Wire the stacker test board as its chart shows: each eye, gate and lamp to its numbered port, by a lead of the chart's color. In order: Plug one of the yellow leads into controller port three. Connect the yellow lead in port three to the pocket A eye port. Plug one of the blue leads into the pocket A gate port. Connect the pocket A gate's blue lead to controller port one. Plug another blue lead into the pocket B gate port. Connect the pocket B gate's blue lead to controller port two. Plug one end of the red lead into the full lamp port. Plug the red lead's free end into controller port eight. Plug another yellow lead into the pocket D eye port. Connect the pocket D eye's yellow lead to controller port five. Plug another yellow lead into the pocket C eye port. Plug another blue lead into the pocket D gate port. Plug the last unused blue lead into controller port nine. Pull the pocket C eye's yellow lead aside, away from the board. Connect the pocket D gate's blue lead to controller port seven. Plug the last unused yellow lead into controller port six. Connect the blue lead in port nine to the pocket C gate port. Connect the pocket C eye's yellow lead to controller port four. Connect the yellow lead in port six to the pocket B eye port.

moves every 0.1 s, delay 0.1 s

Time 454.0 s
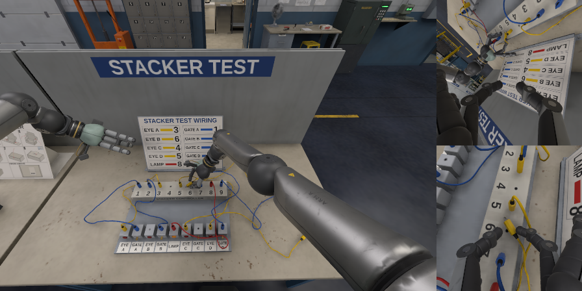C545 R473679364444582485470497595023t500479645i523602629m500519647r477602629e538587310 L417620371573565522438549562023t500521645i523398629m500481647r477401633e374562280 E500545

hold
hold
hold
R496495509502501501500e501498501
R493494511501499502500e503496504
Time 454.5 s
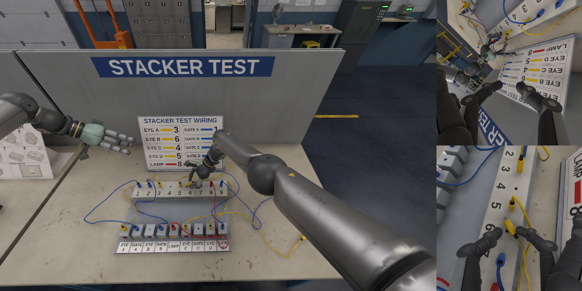C545 R471679367444582487471495596022t500479645i523602629m500519647r477602629e538587310 L417619371573565522438549562023t500521645i523398629m500481647r477401633e374562280 E500545

R500498495495494500500e503497503
R506504490493494499500e494507495
R505504493495495499500m500501500e483516486
R502502495499497499500
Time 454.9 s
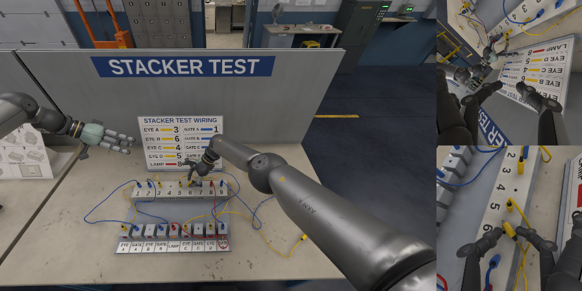C545 R472680366445581478465502594022t500479645i523602629m500519646r477602629e538586310 L417619371573565522438549562023t500521645i523398629m500481647r477401633e374562280 E500545

R501502494
R503503495
R503503495500500501500e504504500
R503501496e504503500
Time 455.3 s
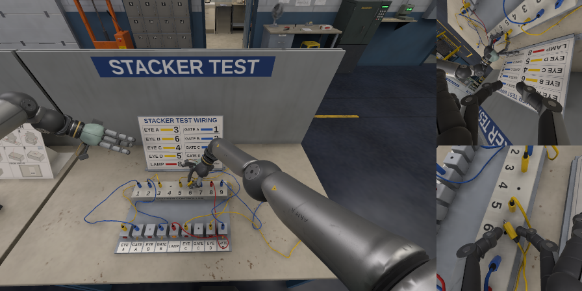C545 R472682365446581476463503593022t500479645i523602629m500519646r477602629e536590308 L417619371573565522438549562023t500521645i523398629m500481647r477401633e374562280 E500545

R503500496500500500500e501502499
Re500503499
Rm500501501
hold
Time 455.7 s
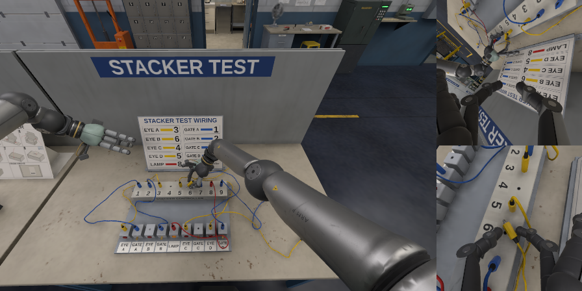C545 R472682365446581476463503593022t500479645i523602629m500519646r477602629e536590308 L417619372573565522438549562023t500521645i523398629m500481647r477401633e374562280 E500545

hold
R505499496
R507499497e508495505
R507500497
R506502497
